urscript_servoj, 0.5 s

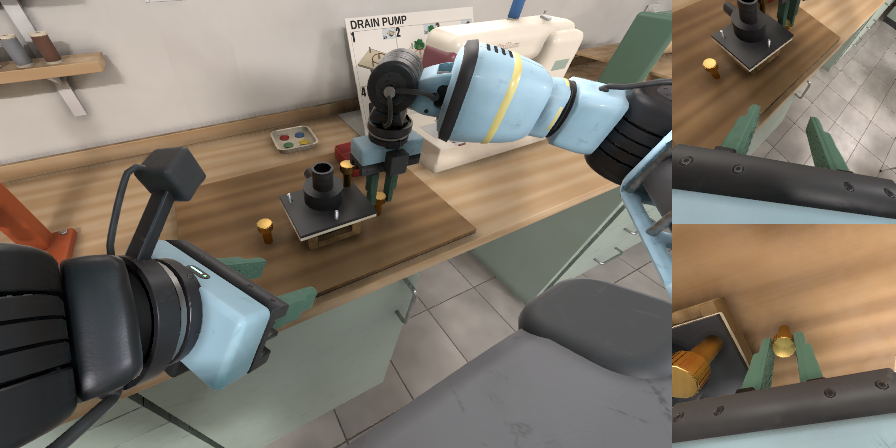R joints 120 55 -89 97 -87 93 49, 528 -319 957, 0 1 -100, -11 -99 -1, 25. L joints 101 16 -60 136 -121 88 46, 361 -67 1062, 36 -64 -68, -88 -48 -1, 56. Torso joints 401. Base. Head -29 45. Camera 187 -39 1309, 63 -34 -70, -48 -88 0
servoj([2.1025, 0.9518, -1.5554, 1.6943, -1.5250, 1.6243, 0.8589]) # right
rq_move(197) # right
servoj([1.7560, 0.2783, -1.0552, 2.3668, -2.1129, 1.5401, 0.8080]) # left
rq_move(125) # left
set_torso([0.401])
set_base([0.000, 0.000, 0.0000])
set_head([-0.4976, 0.7792])

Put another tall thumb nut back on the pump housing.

servoj([2.1826, 0.9338, -1.5010, 1.6648, -1.4657, 1.7383, 0.7550]) # right
rq_move(216) # right
